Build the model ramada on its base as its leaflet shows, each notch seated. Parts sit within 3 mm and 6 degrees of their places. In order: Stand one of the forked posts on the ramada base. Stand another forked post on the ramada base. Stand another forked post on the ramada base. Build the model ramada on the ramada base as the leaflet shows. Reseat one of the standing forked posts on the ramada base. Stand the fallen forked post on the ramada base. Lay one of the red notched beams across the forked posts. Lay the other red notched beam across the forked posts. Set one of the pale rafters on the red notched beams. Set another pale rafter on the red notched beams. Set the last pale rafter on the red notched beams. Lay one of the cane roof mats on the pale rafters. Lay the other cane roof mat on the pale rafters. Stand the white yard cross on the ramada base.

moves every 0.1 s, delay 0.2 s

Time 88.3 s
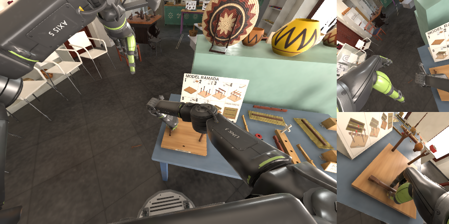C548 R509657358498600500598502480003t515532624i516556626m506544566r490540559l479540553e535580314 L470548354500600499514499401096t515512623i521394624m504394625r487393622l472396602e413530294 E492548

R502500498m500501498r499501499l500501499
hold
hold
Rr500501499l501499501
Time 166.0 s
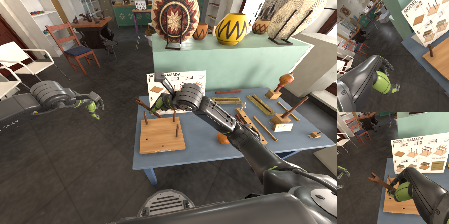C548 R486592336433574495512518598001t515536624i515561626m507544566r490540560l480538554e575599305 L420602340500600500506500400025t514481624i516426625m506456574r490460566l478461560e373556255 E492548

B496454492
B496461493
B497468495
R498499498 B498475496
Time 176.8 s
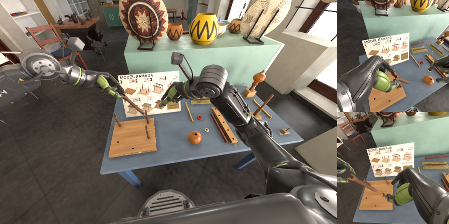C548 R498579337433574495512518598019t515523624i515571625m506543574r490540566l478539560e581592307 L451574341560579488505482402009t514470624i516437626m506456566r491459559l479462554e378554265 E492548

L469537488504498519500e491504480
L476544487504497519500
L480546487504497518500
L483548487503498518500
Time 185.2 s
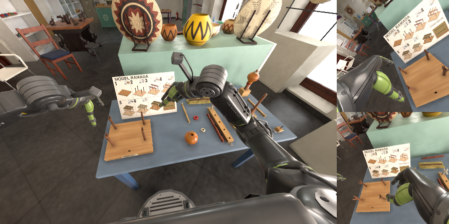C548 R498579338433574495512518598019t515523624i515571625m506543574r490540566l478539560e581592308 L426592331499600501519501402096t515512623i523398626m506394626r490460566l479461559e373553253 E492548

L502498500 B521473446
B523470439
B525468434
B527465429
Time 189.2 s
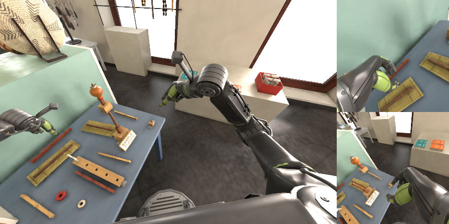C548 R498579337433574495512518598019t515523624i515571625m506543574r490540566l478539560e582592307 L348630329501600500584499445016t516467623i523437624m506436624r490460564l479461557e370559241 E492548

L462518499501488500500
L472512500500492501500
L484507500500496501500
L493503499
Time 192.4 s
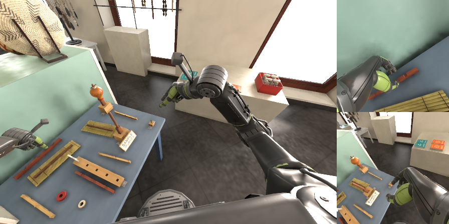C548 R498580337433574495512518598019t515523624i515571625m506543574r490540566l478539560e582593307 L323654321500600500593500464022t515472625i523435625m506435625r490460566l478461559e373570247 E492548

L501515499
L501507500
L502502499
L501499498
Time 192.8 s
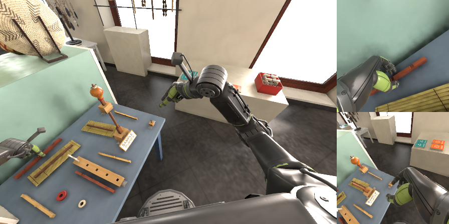C548 R498580337433574495512518598019t515523624i515571625m506543574r490540566l478539560e582593307 L321661313500600500593500464022t515472625i523435625m506435625r490460566l478461559e373572245 E492548

L501498498
hold
hold
hold
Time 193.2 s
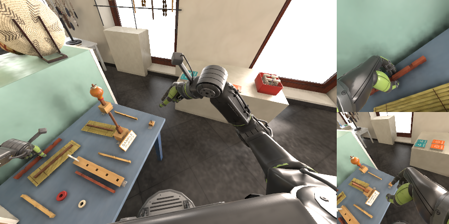C548 R498580337433574495512518598019t515523624i515571625m506543574r490540566l478539560e582593307 L321662312500600500593500464022t515472625i523435625m506435625r490460566l478461559e373572245 E492548

Lt500493500i500505500m500504501
hold
Lt500494500i500506500m500505500
Lt500494500i500506500m500506500
Lt500495500i500506500m500506500
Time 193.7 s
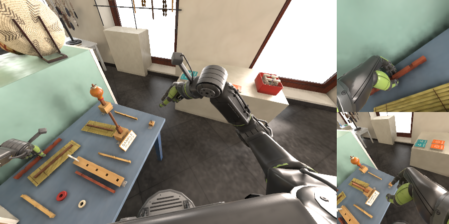C548 R498580337433574495512518598019t515523624i515571625m506543574r490540566l478539560e582593307 L321662312500600500593500464013t515466625i524439626m506438626r490460566l478461559e373572245 E492548

Lt500498500m500506500
Lt501495498i500503499m500502499
Lt501487496i499505498m500504497r500500498l500500499
Lt502480493i498507497m500506496r500500497l501500497
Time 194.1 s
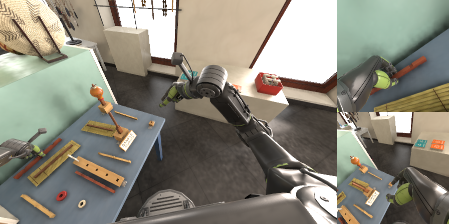C548 R498580337433574495512518598019t515523624i515571625m506543574r490540566l478539560e582593307 L321662312500600500593500464007t515465626i524443626m506443626r490460566l478461559e373572245 E492548

Lt502480493i498509497m500508496
L501494499i498510496m499509496r500500497l501499497
L501487499r500500497
L503476499500502500500l500500498
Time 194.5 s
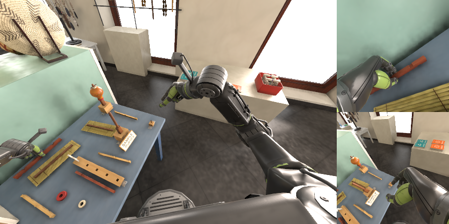C548 R498580337433574495512518598019t515523624i515571625m506543574r490540566l478539560e582593307 L321662312500600500593500464005t515462625i524443626m507442626r490460563l479461557e373572245 E492548

L507466498500505500500r500500497l500500498
L511458497500508501500
L515452496501511501500r500499497l500499498
L517450495501513500500
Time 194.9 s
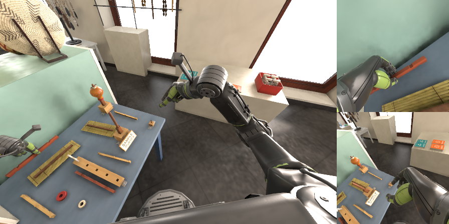C548 R498580337433574495512518598019t515523624i515571625m506543574r490540566l478539560e582593307 L322650312500600500592500460005t515463625i524443626m506443626r490460560l479460554e371567240 E492548

L518449495500513500500
L519449496500513501500r500499498l500499498
L520449496501514500500
L520449496501514500500
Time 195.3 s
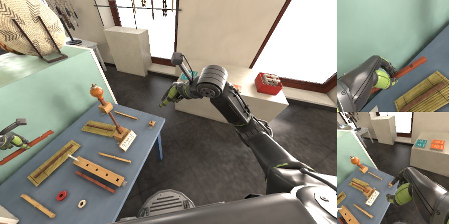C548 R498580337433574495512518598019t515523624i515571625m506543574r490540566l478539560e582593307 L329629311499600501582502443005t515463625i524443626m506443626r490459558l478459552e369557227 E492548

L520449495500513500500r499498499
L520449495500513500500
L519449495501514500500
L519450495501514500500e501499488
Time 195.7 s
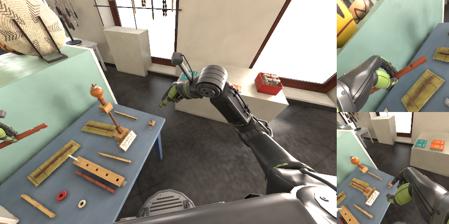C548 R498580337433574495512518598019t515523624i515571625m506543574r490540566l478539560e582593307 L338607309498600502569503428005t515463625i524443626m506443626r490458556l478458551e370552216 E492548

L520450495501513500500e501502493
L518455496501512500500
L513465497500509500500
L509478498500506500500
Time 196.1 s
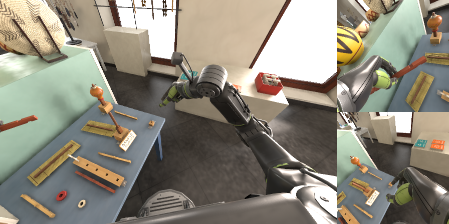C548 R498579337433574495512518598019t515523624i515571625m506543574r490540566l478539560e582592307 L345588308498600504555505417005t515463625i524443626m506443626r490457556l478458551e371550210 E492548

L505490499
hold
L501498499
hold
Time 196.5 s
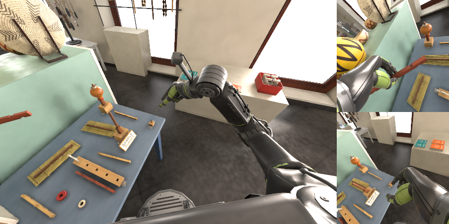C548 R498579337433574495512518598019t515523624i515571625m506543574r490540566l478539560e582592307 L349578307498600504547505412005t515463625i524443626m506443626r490457556l478458551e371550210 E492548

B499500503
B497501511
B494502523
B490503535
B486503546
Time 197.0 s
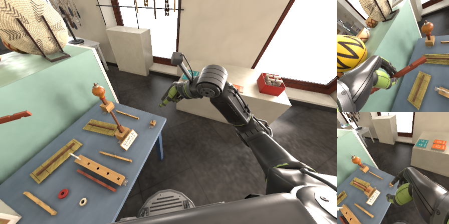C548 R498580337433574494512518598019t515523624i515571625m506543574r490540566l478539560e582592307 L348578307498600504547505412005t515463625i524443626m506443626r490457556l478458551e370550209 E492548

B483504555
B482504563
B480504569
B479505573
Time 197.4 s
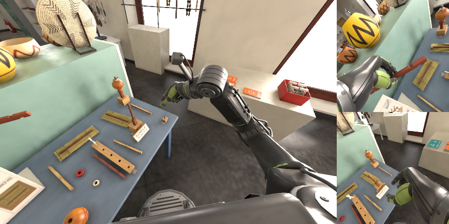C548 R498579337433574495512518598019t515523624i515571625m506543574r490540566l478539560e584592306 L348578306498600504547505412005t515463625i524443626m506443626r490457556l478458551e371550214 E492548

B478505575
B478505576
B478505574
B479504570
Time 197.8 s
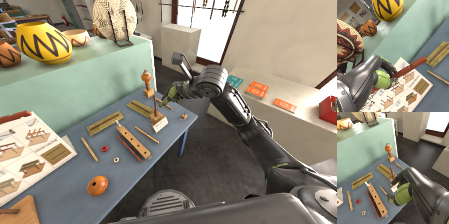C548 R498579337433574495512518598019t515523624i515571625m506543574r490540566l478539560e582592307 L349578307498600504547505412005t515463625i524443626m506443626r490457556l478458551e371550210 E492548

B481504564
B484504556
B487503547
B490502537
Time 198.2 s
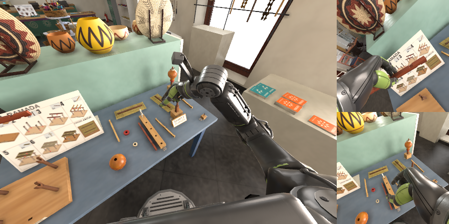C548 R498579338433574495512518598019t515523624i515571625m506543574r490540566l478539560e584593307 L349578307498600505547505412005t515463625i524443626m506443626r490457556l478458551e371550214 E492548

B493502526
B496501513
hold
hold
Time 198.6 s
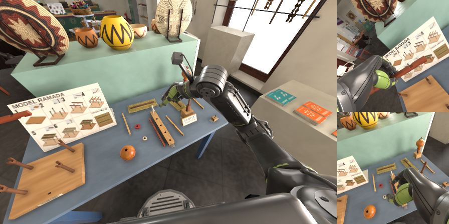C548 R498579338433574495512518598019t515523624i515571625m506543574r490540566l478539560e583593308 L349578307498600505547505412005t515463625i524443626m506443626r490457556l478458551e371550211 E492548

hold
hold
hold
hold
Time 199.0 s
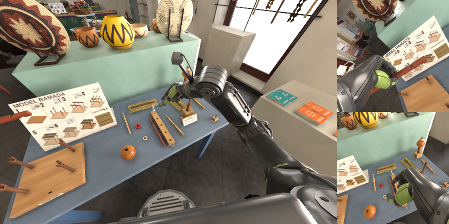C548 R498580337433574495512518598019t515523624i515571625m506543574r490540566l478539560e582592307 L348578307498600504547505412005t515463625i524443626m506443626r490457556l478458551e371550210 E492548

hold
hold
L501510500499499500500
L501522500498498499500
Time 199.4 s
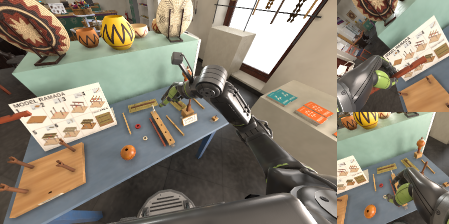C548 R498579337433574495512518598019t515523624i515571625m506543574r490540566l478539560e582592307 L348578307498600505547505412005t515463625i524443626m506443626r490457556l478458551e371550210 E492548

L501534499
L501542499499499499500
L501546499
L501546500
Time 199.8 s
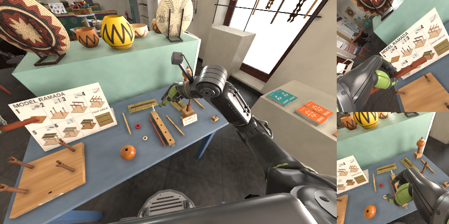C548 R498579337433574495512518598019t515523624i515571625m506543574r490540566l478539560e582592307 L348590307499600502548502413005t515463625i524443626m506443626r490457556l478458551e371550209 E492548

L501546500
L501544500
L501536499
L501527499
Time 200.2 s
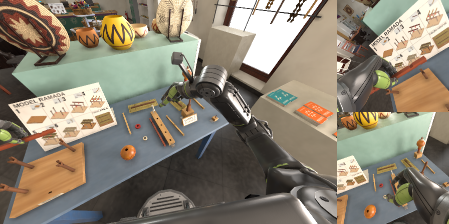C548 R498579337433574495512518598019t515523624i515571625m506543574r490540566l478539560e582592307 L348611307500600502549501413005t515463625i524443626m506443626r490457556l478458551e371550210 E492548

L501516499
L501507499
L501502499
hold
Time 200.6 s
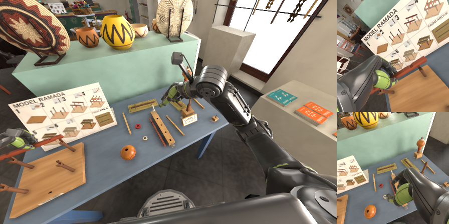C548 R498579337433574495512518598019t515523624i515571625m506543574r490540566l478539560e582592307 L348622307500600502549502413005t515463625i524443626m506443626r490457556l478458551e370551212 E492548

hold
Lt503481493l501501502
hold
hold
Ll501501501
Ll501501501
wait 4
L501500499
L500501499
L500503499499500501500
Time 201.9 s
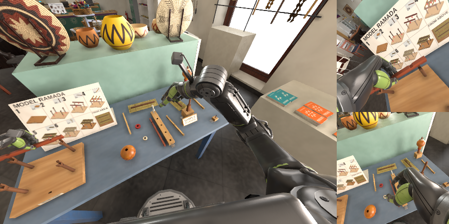C548 R498579337433574495512518598019t515523624i515571625m506543574r490540566l478539560e582592307 L348623307500600502549502413005t515463625i524443626m506443626r490457556l479460553e370551213 E492548

L500505499
L501507499
L501507499
L501506500
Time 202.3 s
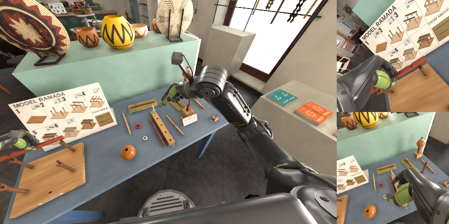C548 R498579337433574495512518598019t515523624i515571625m506543574r490540566l478539560e582592307 L348625307499600501549501413005t515463625i524443626m506443626r490457556l479460553e370551213 E492548

L501506500
L501507499
L501506499
L501504499
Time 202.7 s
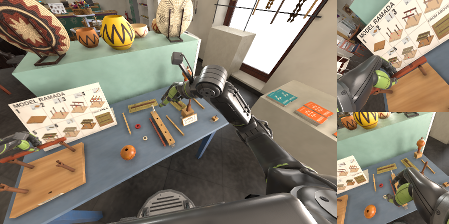C548 R498579337433574495512518598019t515523624i515571625m506543574r490540566l478539560e582592307 L348628307499600501549501413005t515463625i524443626m506443626r490457556l479460553e370552215 E492548

L501503499
hold
hold
hold
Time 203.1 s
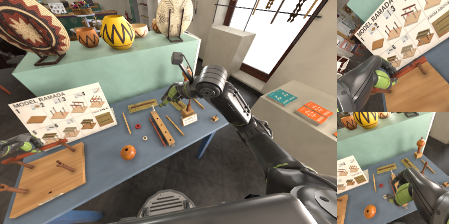C548 R498579337433574495512518598019t515523624i515571625m506543574r490540566l478539560e582592307 L348631307499600501549501413005t515463625i524443626m506443626r490457556l479460553e370553215 E492548

Lt501490497i499505498m500504498l500501501
L502498499t500501500i500501500m500501500l500500501
Lt500502500i500498500m500498500l500499500
Lt500504500i500496500m500496500l500499500
Lt500510499i500490499m500489499r500501502l501500501
L501496499m500491500r501504504l501501504
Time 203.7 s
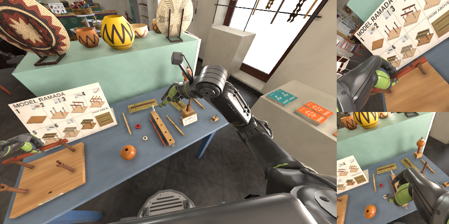C548 R498579337433574495512518598019t515523624i515571625m506543574r490540566l478539560e582592307 L348631307499600501549501413008t515465625i524442626m506442626r489457556l478460553e370552215 E492548

R501498499 L501490499t500506500i500494500m500495500r500501505
R501497499 L501481499500499500500i500499500r500501503l500500503
R502496499 L505471500500496500500m500501500r500499504l500500503
R502495499 L512464502499494499500
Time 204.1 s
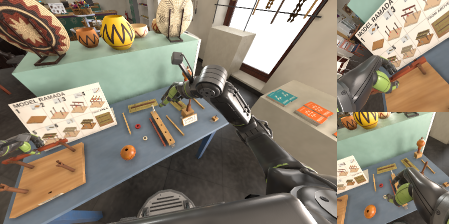C548 R498579337433574495512518598019t515523624i515571625m506543574r490540566l478539560e582592307 L348630307499600501549501413026t515474624i524433625m506432625r490459560l478461556e370552215 E492548

R501494499 L526467509497489498500r500499503
R501494499 L539475514496485497500t500499500r500500502l501500501
R501494500 L547486518497483498500
R501493500 L551496518497483498500r500501501
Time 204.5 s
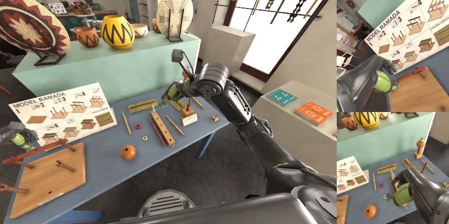C548 R498578337433574495512518598019t515523624i515571625m506543574r490540566l478539560e581591309 L353616309501600499558499418026t515474625i524433625m506433625r490458563l478461559e370551214 E492548

R501493499 L552504519497483497500r500501501e499512545
R501493498 L551508519497483496500e502511549
R501493498e500494504 L551509518498483496500e506511551
R501494498e503491504 L551510517498483496500r500500501
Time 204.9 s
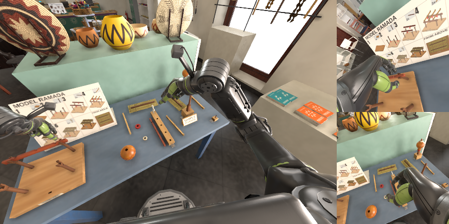C548 R498575337433574495512518598019t515523624i515571625m506543574r490540566l478539560e580590309 L375614316505600495576493436025t515473625i524433625m506433625r490459565l479461559e369556229 E492548

R502493499e505489504 L550510517498483496500
R502493499e504490503 L551511517498483496500
R502493499e502493503 L550511517498483496500
R501493499 L550510518498483496500
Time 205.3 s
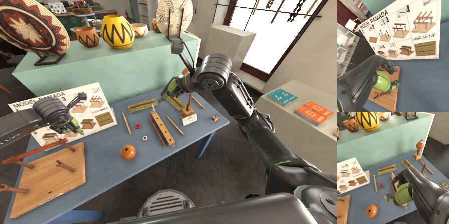C548 R498572337433574495512518598019t515523624i515571625m506543574r490540566l478539560e581586311 L397619325512599495590486458025t515473625i524433625m506433625r490460566l479461559e373561251 E492548

R501494499 L550510517499483496500
R501493499 L551510517500483496500e532509541
R501493498e501493502 L551511516500483495500e534499540
R501493498e504490502 L550510517500483495500e536495538
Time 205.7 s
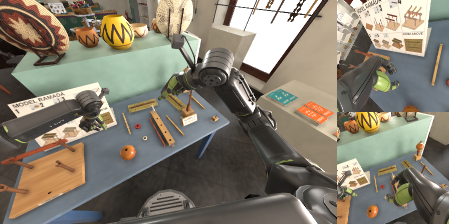C548 R498570337433574495512518598019t515523624i515571625m506543574r490540566l478539560e581583312 L416623332519598496596481480025t515473625i524433625m506433625r490460566l479461559e384568272 E492548

R501493499e505490502 L549510517500483496500e538495535
R501493499e504491502 L550510516501483496500e540502530
R501493499e502493502 L549511516501483496500
R500494498 L548513516501483495500
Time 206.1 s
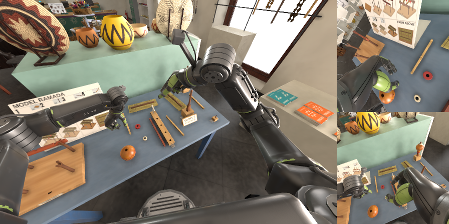C548 R498567337433574495512518598019t515523624i515571625m506543574r490540566l478539560e582580313 L441629341526597502596474509025t515473625i524433625m506433625r490460566l479461559e400567289 E492548

R500494498 L548516515502483495500
R500493499 L545518514502484496500
R500494499 L535518512502487497500
R500495499 L525516509502491498500
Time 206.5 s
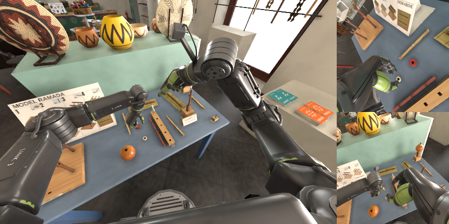C548 R498565337433574495512518598019t515523624i515571625m506543574r490540566l478539560e582577314 L462635349530595511589468533025t515473625i524433625m506433625r490460566l479461559e419572298 E492548

L513512504
R498498498 L505507501501499499500
hold
L500500499
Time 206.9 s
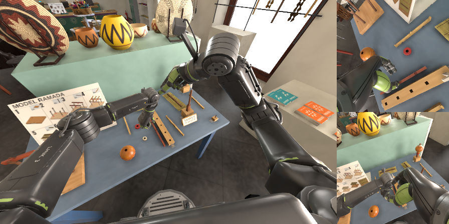C548 R498563337433574495512518598019t515523624i515571625m506543574r490540566l478539560e582576314 L474643353531594517582465545025t515473625i524433625m506433625r490460566l479461559e431576301 E492548

L500499499500500500500
hold
hold
hold
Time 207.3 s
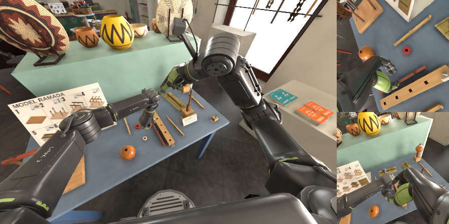C548 R498563337433574495512518598019t515523624i515571625m506543574r490540566l478539560e582576314 L475644353531593517582464545025t515473625i524433625m506433625r490460566l479461559e432577301 E492548

hold
R498498498 L497499498
hold
hold
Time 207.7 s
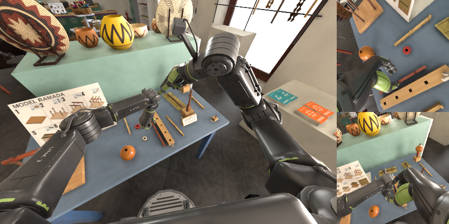C548 R498563337433574495512518598019t515523624i515571625m506543574r490540566l478539560e582576314 L475644353531593517582464545025t515473625i524433625m506433625r490460566l479461559e432577301 E492548

L500499499
hold
L501500499t500497500i500503501m500503500
L503510500t501494499i499501500m500502499r500500499
L506522501t500498500i500503500m500503500r500501500
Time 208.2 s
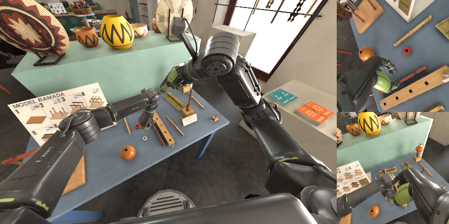C548 R497563337433574495512518598019t515523624i515571625m506543574r490540566l478539560e581576314 L474644353531593517582464545025t515473625i524433625m506433625r490460566l479461559e432577301 E492548

L508527501
L508525502t500501500
L506517501
R499499498 L503509500r500499500
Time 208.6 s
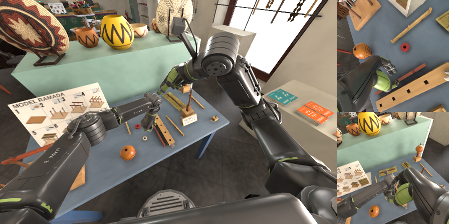C548 R497563337433574495512518598019t515523624i515571625m506543574r490540566l478539560e581576314 L477652354531593517582465545019t515470625i524436625m506436625r490460566l479461559e437580300 E492548

hold
hold
hold
hold
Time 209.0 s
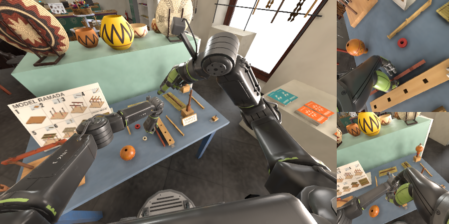C548 R497563337432574495512518598019t515523624i515571625m506543574r490540566l478539560e581576314 L479658355531593517582464545018t515470624i524437625m506437625r490460566l479461559e441583300 E492548

hold
L500501500
L501503500
L502505500501501499500
L501504500
L500503499
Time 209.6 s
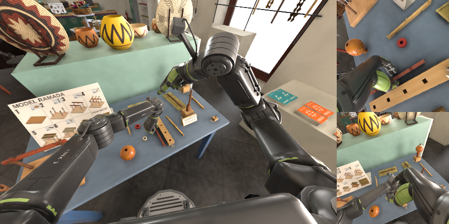C548 R497563337433574495512518598019t515523624i515571625m506543574r490540566l478539560e581576314 L479658355531593517582464545018t515470624i524437625m506437625r490460566l479461559e442583300 E492548

L501503499
hold
L500501499
hold
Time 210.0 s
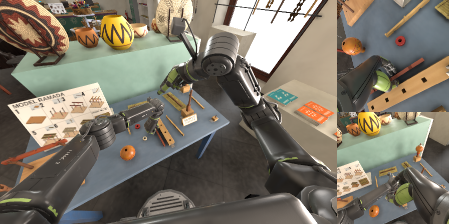C548 R497563337433574495512518598019t515523624i515571625m506543574r490540566l478539560e581576314 L479660356532593518582463544018t515470624i524437625m506437625r490460566l479461559e443584300 E492548

hold
Li500499500
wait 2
Lt500495500i500504500m500505500
hold
Li500504500m500505500
